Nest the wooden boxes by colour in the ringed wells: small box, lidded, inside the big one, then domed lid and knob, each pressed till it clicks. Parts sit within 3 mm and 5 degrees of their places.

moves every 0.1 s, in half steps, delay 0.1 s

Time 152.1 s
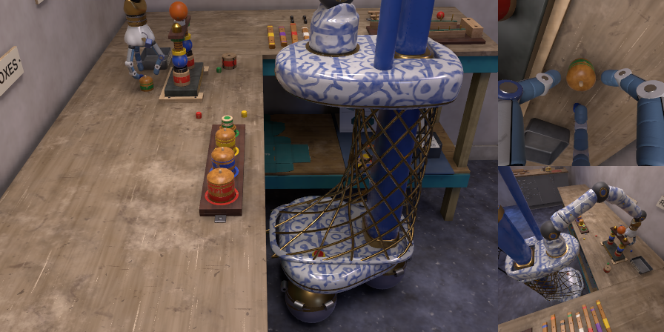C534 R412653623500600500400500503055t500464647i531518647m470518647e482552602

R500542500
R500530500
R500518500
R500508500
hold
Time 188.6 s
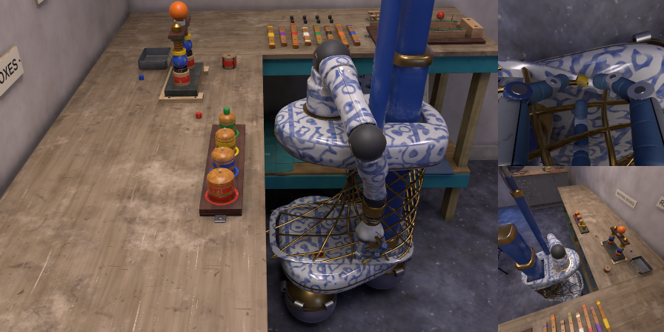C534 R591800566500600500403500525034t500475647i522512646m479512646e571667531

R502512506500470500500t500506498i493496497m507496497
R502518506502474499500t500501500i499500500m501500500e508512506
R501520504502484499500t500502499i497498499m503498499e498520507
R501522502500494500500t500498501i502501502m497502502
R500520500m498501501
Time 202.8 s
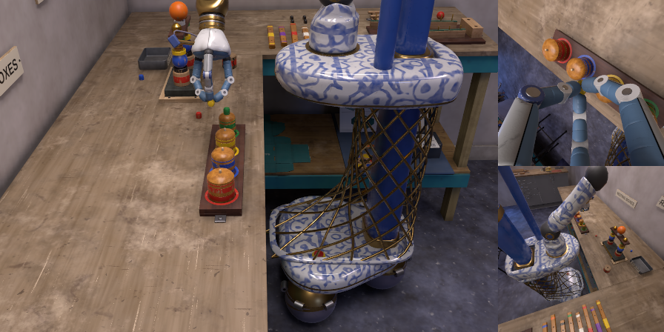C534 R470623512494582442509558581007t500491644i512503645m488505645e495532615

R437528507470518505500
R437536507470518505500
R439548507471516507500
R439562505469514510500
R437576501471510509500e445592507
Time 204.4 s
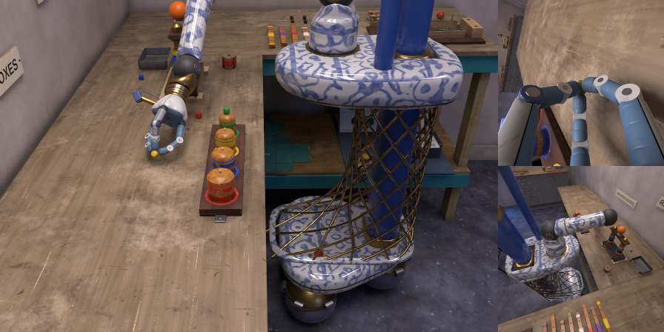C534 R437657513474545415513589543007t500491643i512503645m488505645e475577625

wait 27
R500500500
R500500500506500498500
R499500498511500496500
R499502496519500494500
R499504496527500493500
R499504496533500492500
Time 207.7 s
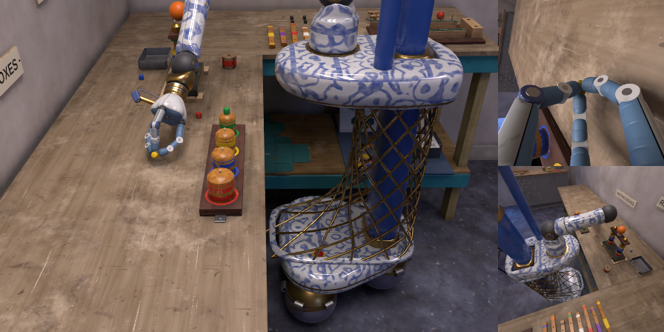C534 R437658512476553419516585550007t500491643i512503645m488505645e475572621

R499504496534502489500
R498504494534502489500
R500504492533500492500e507478450
R498504492532500490500e507486448
R498504494534500489500
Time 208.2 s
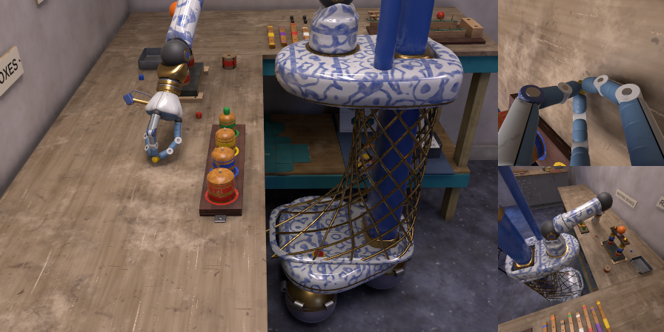C534 R436660511481577439523564574007t500491643i512503645m488505645e477562607

R500506494533500492500
R498504494529500493500
R498502494519500494500
R499502496511500496500
R500504500
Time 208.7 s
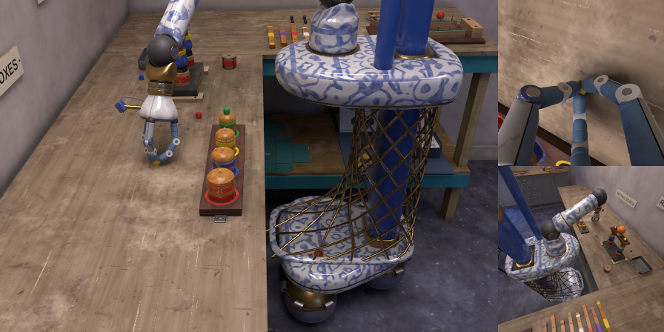C534 R436661510489592463527539588007t500491643i512503645m488505645e479562594

hold
R500504500t500496501i497502499m503501498
Rt500490502i505506501m496505500
Rt500486503i509509502m492507501
Rt500488502i510510502m491508502
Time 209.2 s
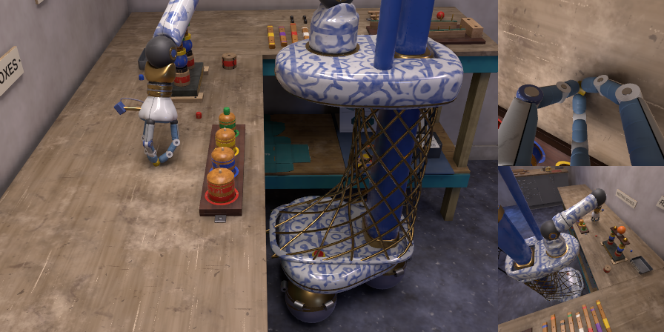C534 R436662510489593464527538588014t500485645i513505645m486506645e479562593

Ri508507502m492506502
Ri503503501m497502501
hold
R500498500502500499500
R500494500504500499500
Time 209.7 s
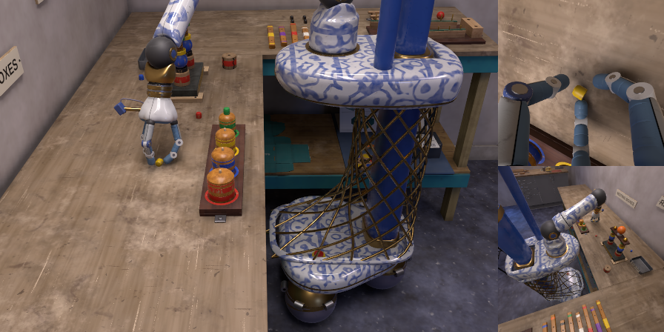C534 R436662511489593464527538589034t500475646i522513647m478513647e479562593

R499492498508500498500
R498490494517500495500
R497488490523500493500
R498488488527500492500
R496488489529500493500
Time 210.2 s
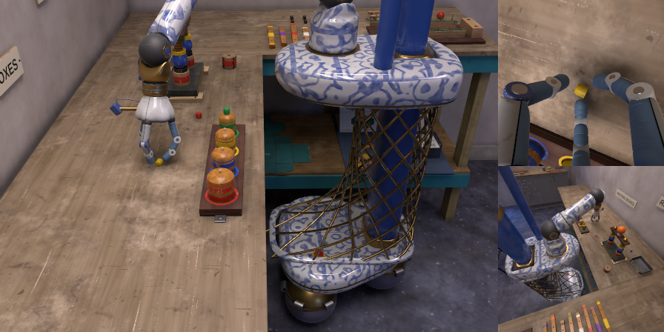C534 R436660510493597475529526592034t500475646i521513647m479512647e480564587

R499490490529500493500
R500490492523500493500
R498490494517498495500
R499492496510500499500
R501496497504500501500
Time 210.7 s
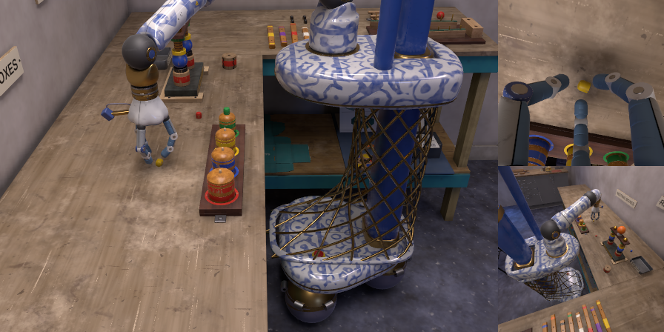C534 R435657508500600499529501596034t500475646i521513647m479512647e484573570

hold
R500500500
hold
hold
R503498501500496500500
R506498500500492500500
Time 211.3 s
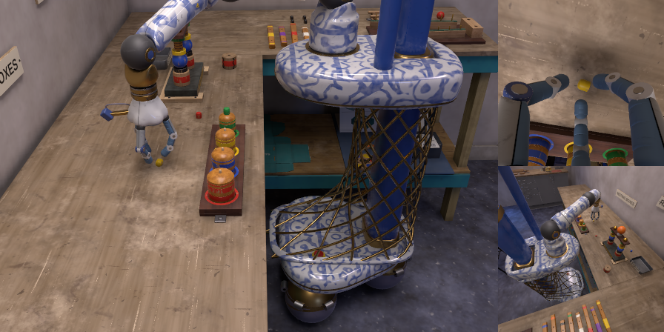C534 R435657508500600500529500596034t500475646i521513647m479512647e484573569

R511498501500488500500
R513498500500486500500
R511498501500488500500
R506500500500492500500
hold
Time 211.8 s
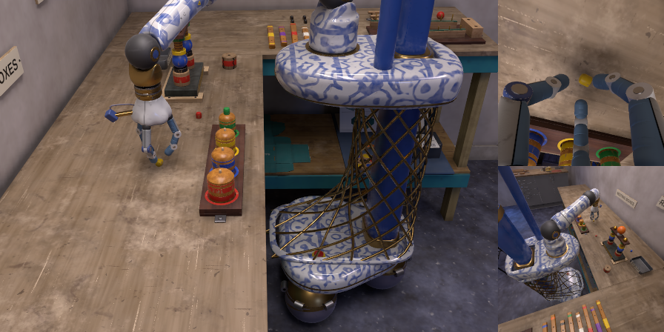C534 R438656508500600500518500598034t500475646i521513647m479512647e484571571

hold
hold
R499502503500498500500
R496506501
R496512501502498499500
R500516500
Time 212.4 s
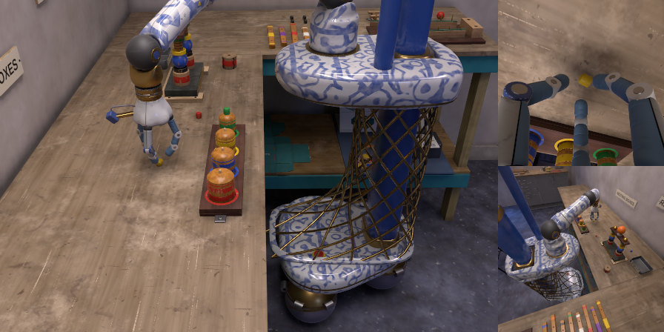C534 R438658508500600500516500599034t500475646i521513647m479512647e484573570

R500520500500500500500
R500524500
R500520500
R500514500
hold
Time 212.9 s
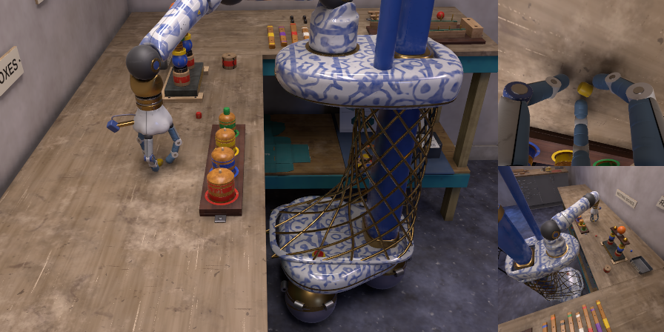C534 R438663508500600501516499599034t500475646i521513647m479512647e484576570

hold
Rt500502500i497498500m503498500
Rt500508500i492495500m507496500
Rt500512500i489493500m511494500
R502502499t500507500i495497499m505497499
Rt500503498i494497497m506496497
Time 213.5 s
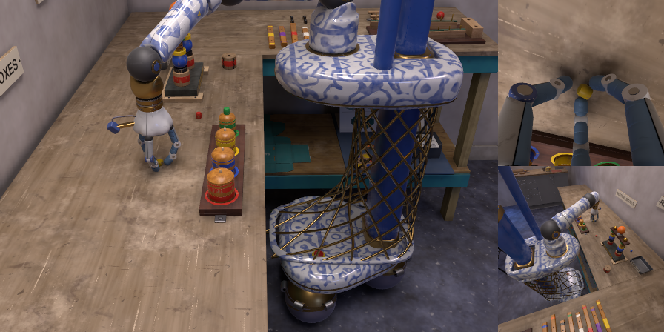C534 R438663508500600501516499599021t500482647i516509647m484509647e484576570

Rt500504497i491495494m509495494
Rt500506496i487493493m512494493
Rm512495494
Ri488496495
R500498500
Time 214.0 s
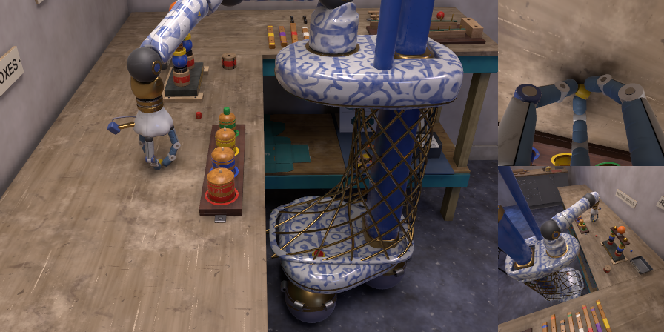C534 R438664508500600501516499599013t500487644i514505645m486506645e484576570

R500494500
R500486500
R500480500
R500470500
R500464500
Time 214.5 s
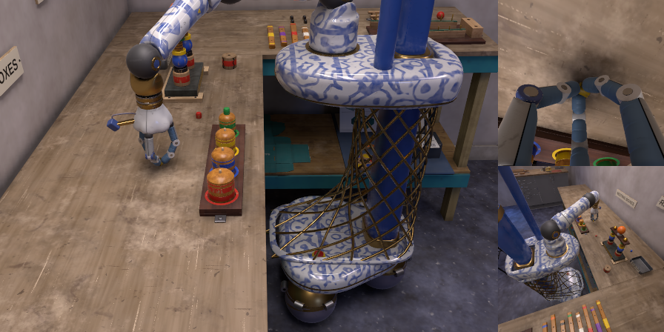C534 R438660508500600501516499599008t500490643i512504645m487504644e484573570

R499478503
R499492503
hold
hold
R500488500496502501500
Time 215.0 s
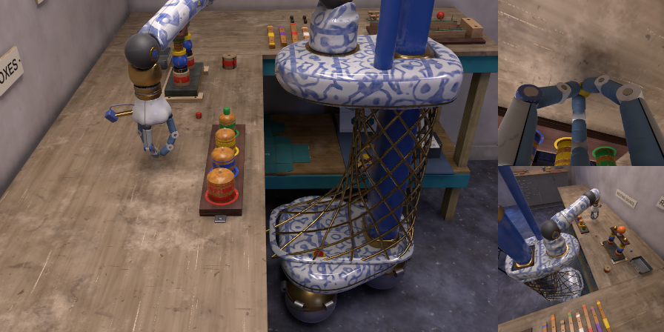C534 R438656508500600501516499599008t500490642i512504645m487504644e484572571

R501478502490504501500
R502474506480502502500
R502476506472500505500
R502482508468500506500
R502486506466500505500e492462574
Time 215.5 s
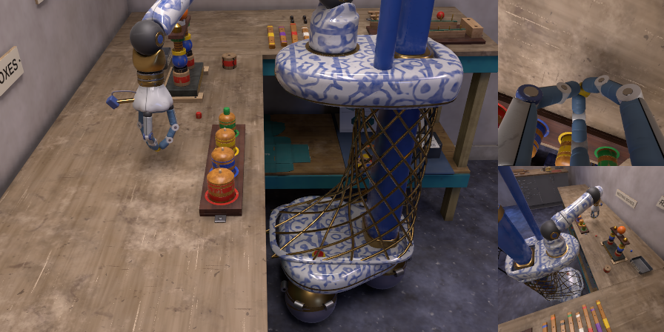C534 R438651508497599484517517597008t500490642i512504645m487504644e482563581

R500490506464500505500
R500496508464500505500
R502498508468500504500
R502500506470500503500
R502504506468500504500
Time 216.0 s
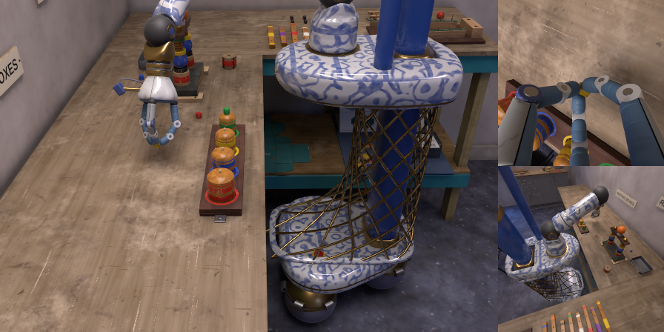C534 R438649509492588454515547587008t500490642i512504645m487504644e479557600

R502506508466500506500
R502508508466500506500
R502510506466500505500
R500514506464500505500
R502518506464500505500
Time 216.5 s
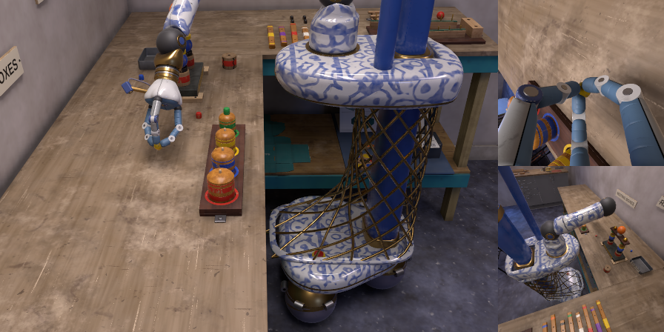C534 R439651510487566426512575565008t500490642i512504645m487504644e475570621

R502522506468500504500
R501526504472500505500
R501526504480500504500
R501522502489500504500i490498495
R502514499494500502500
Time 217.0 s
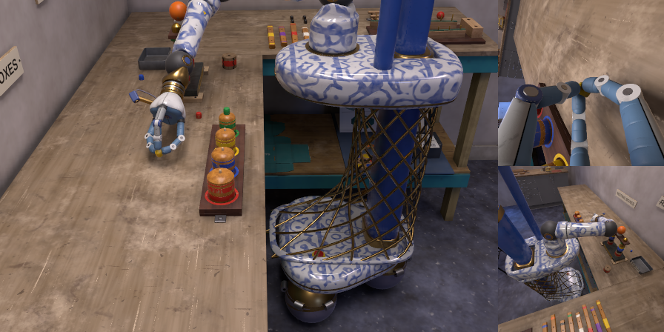C534 R439656511485549414509587548008t500490642i512504645m487504644e475591633

hold
hold
hold
R500510500m511498495
R500522500
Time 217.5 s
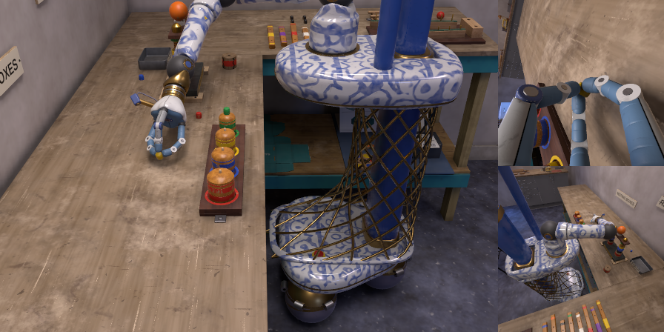C534 R439658511484547413508588546008t500490642i512504645m487504644e476595634

R500522500
R501518502
R501512502
R500508500i493499496m508499496
Ri497500499m503500499
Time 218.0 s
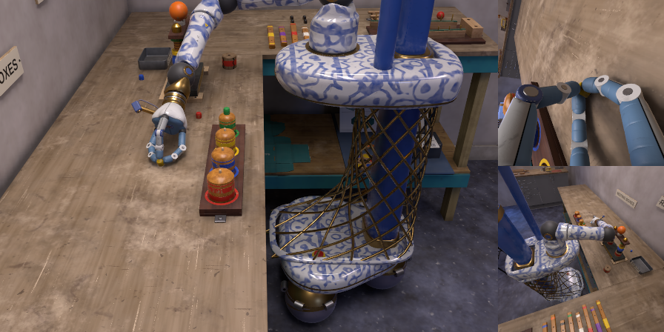C534 R439663511484547413508588546008t500490643i512503644m487503644e476600634

Rt500499500i500501500m500501500
R500502500i501501500m499501500
Rt500498500i502502500m498502500
Rt500497500i502502500m498502500
Rt500492501i506505501m494505501
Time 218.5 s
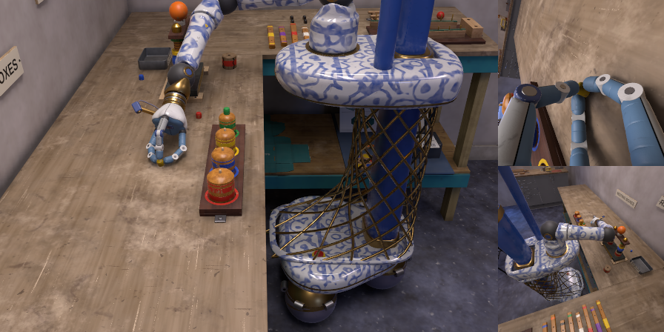C534 R439663511484547413508588546013t500488643i514505645m485504644e476600634

Rt500485503i509508502m491507502
Ri509508502m492507502
Ri509509502m493508502
Rt500497501i508509501m494508501
Rt500499501i507509501m495508501
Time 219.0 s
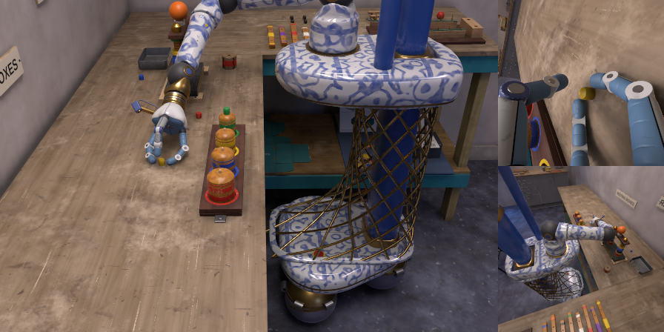C534 R439662511484547413508588546035t500473646i522510646m478510646e476600634

Ri506510501m495509501
hold
Ri505510502m496509502
Ri505510502m496509502
Rm496509502
R501508502i504510502
R503500510i504510502m497509501
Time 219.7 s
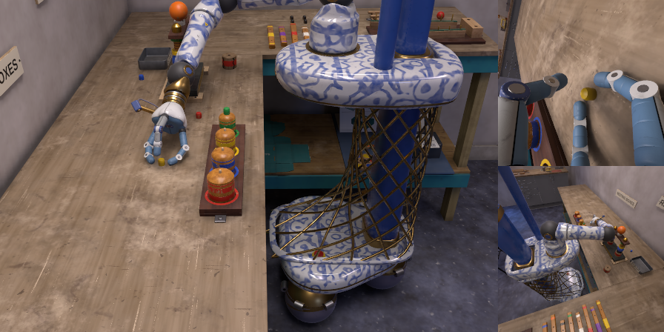C534 R439662511484547413508588546039t500473646i525512646m476512646e476599633

R504490518i504511502
R503480524i502510501m498508501
R504472526i501506501
R505470515504500499500i498498500m501496500
R501470504508500498500i497493499m502493499
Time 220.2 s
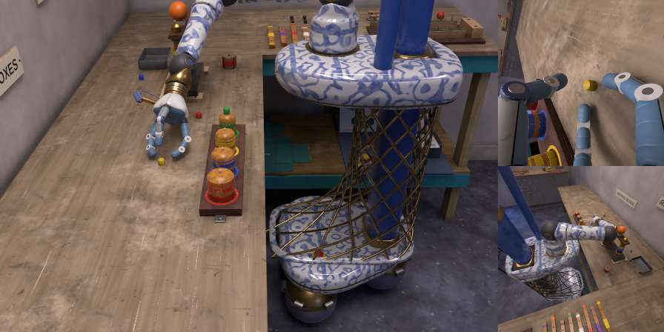C534 R440656516484548414509588547049t500473646i528522648m473521648e477593638

R500470494518498496500i497492499m503493499
R498470492528498495500
R499474492532500494500e499388431
R499478490534500494500e507396422
R499484490534500494500e509420424
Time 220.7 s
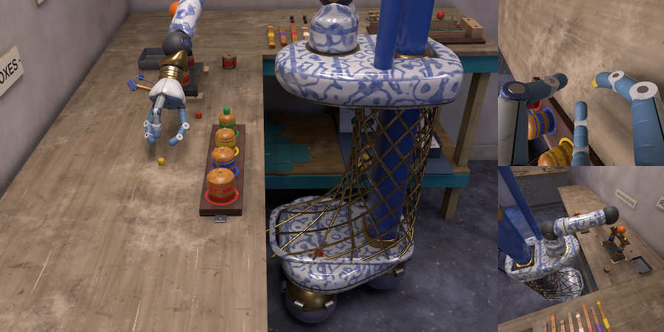C534 R440650514488568428512573567040t500473646i525514647m476514647e477566623

R499486490534500495500e511442429
R499490490534500495500e513454429
R499494490536500495500
R499494490536500493500
R499496490534500494500
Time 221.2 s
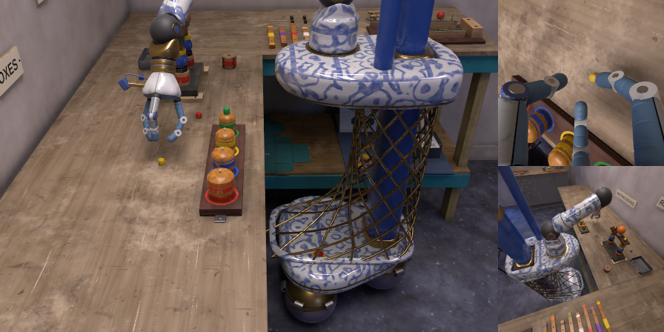C534 R439648513492587451515550586040t500473646i525514647m476514647e479556608

R499500490534500495500
R498504488534500495500
R498508488534500495500
R499512490534500495500
R501518489532500496500
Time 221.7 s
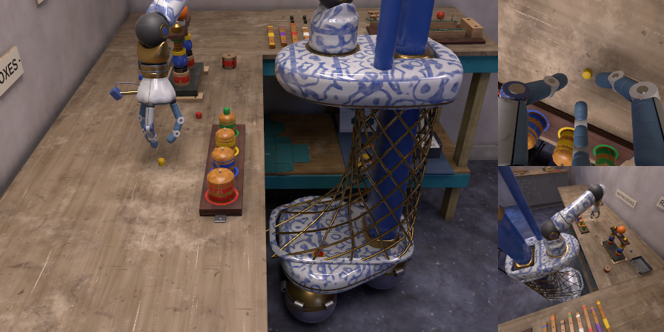C534 R439649511497598481517519597040t500473646i525514647m476514647e481558588

R500522492528500495500
R501524496518500498500
R501522497510500499500
R500512500
hold
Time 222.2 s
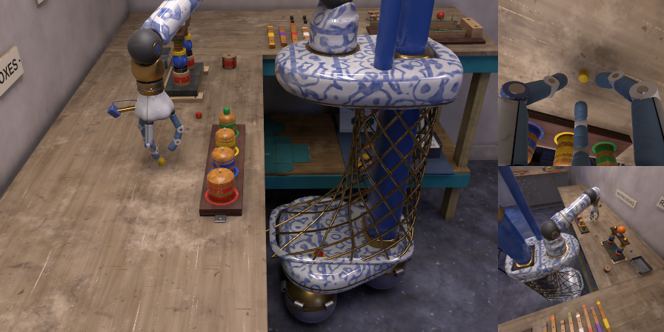C534 R439655510501600500518500598040t500473646i525514647m476514647e484568573

hold
R500500500
Rt500502500i497498499m502499500
R501504504i496498498m503498499
R500508508503500501500t500509497i488493495m511493495
R500514508t500503500i497498500m503498500
